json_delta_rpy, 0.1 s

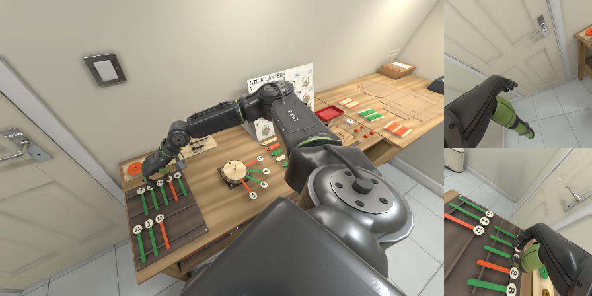R 467 -83 72, 1 5 -100, 36 93 5, 18, tips 15 30 125, 24 63 125, 6 63 125, -10 40 66, -22 39 59. L 325 494 343, 0 0 -100, -100 0 0, 96, tips 15 12 123, 21 -106 124, 4 -106 125, -13 -107 122, -28 -104 102. Base. Head -41 48. Camera 82 -50 604, 50 -44 -74, -66 -75 0

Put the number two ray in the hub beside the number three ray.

{"right": {"position": {"x": 4.6, "y": 12.6, "z": -10.3}, "rotation": {"roll": -0.1, "pitch": 0.1, "yaw": 2.1}, "grip": 0.20}}
